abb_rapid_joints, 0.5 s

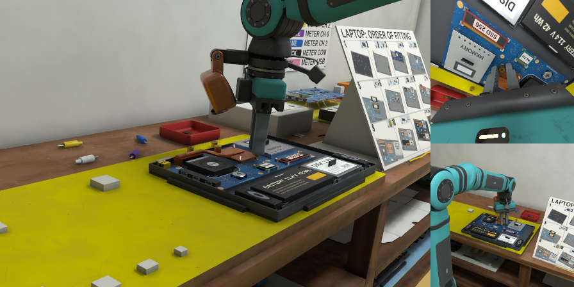R joints 16 -5 116 0 69 -46, 566 -147 855, 0 -1 -100, -51 86 -1, 18. Camera 317 675 1086, 36 -90 -27, -91 -39 10
MoveAbsJ [16.1,-4.8,115.9,-0.3,68.5,-46.5], vmax, fine, tool0;
g_MoveTo 17.6;

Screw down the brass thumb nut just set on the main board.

MoveAbsJ [16.2,-4.9,116.1,0.0,68.3,-116.3], vmax, fine, tool0;
